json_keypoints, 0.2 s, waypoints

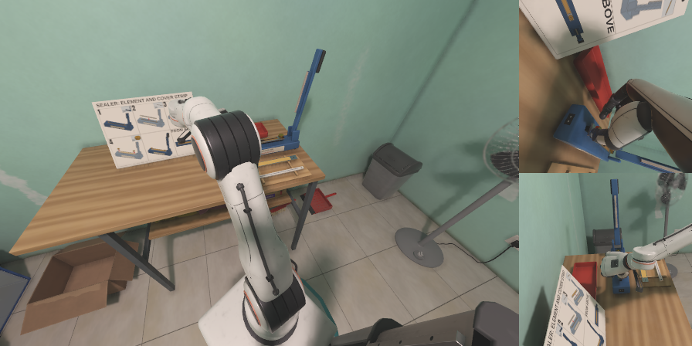R 640 -316 96, -40 -58 -71, 83 -55 -1, 9, tips 31 35 178, 28 83 176, 8 47 117, -13 44 111, -26 46 101. Base. Camera 4 100 566, 53 -49 -69, -68 -73 0
{"arm": {"points": [687.9, -246.2, 181.5, 628.3, -308.2, 96.5, 652.5, -324.3, 96.3], "thumb": [31.2, 34.8, 178.0], "index": [28.1, 83.3, 176.1], "middle": [8.0, 47.0, 117.0], "ring": [-12.9, 43.9, 111.5], "little": [-26.4, 45.7, 101.0]}, "base": [0.0, 0.0, 0.000]}

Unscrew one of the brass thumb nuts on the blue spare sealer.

{"arm": {"points": [676.7, -249.8, 182.7, 618.6, -313.1, 97.8, 642.0, -328.4, 97.8], "thumb": [30.2, 40.8, 176.0], "index": [29.1, 92.3, 178.1], "ring": [-13.1, 43.6, 109.4], "little": [-24.9, 46.1, 102.3]}, "base": [0.2, -0.2, 0.000]}
